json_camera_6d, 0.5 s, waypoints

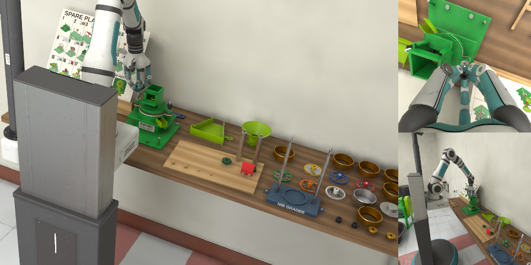R -247 -185 2009, -2 87 49, -55 -42 72, 12, tips 0 -13 147, 11 -3 146, 8 11 147, -9 13 147, -15 -5 146. Base. Camera 1119, 13 -84 -53
{"arm": {"position": [-0.247, -0.185, 2.009], "rotation": [-0.838, 0.257, -0.482, -0.546, -0.420, 0.725], "gripper": 0.012, "thumb": [0.000, -0.013, 0.147], "index": [0.011, -0.003, 0.146], "middle": [0.008, 0.011, 0.147], "ring": [-0.009, 0.013, 0.147], "little": [-0.015, -0.005, 0.146]}, "base": [0.000, 0.000, 0.000]}

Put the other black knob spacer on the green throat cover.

{"arm": {"position": [-0.248, -0.178, 2.014], "rotation": [-0.837, 0.247, -0.489, -0.547, -0.418, 0.726], "gripper": 0.000, "thumb": [0.000, -0.004, 0.143], "index": [0.002, -0.001, 0.141], "middle": [-0.003, 0.001, 0.138], "ring": [0.001, -0.001, 0.138], "little": [-0.004, 0.001, 0.140]}, "base": [0.000, 0.000, 0.000]}
